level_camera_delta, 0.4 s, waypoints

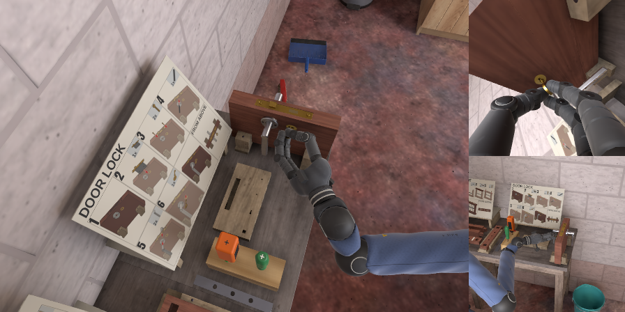R 106 806 475, -35 8 93, -66 69 -30, 0, tips 0 -8 176, 15 8 178, -15 4 176. Base. Camera 1769, -4 89 46, 100 5 0

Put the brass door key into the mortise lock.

R499502500498500482500t500506497i500492497m500497499 B500500500
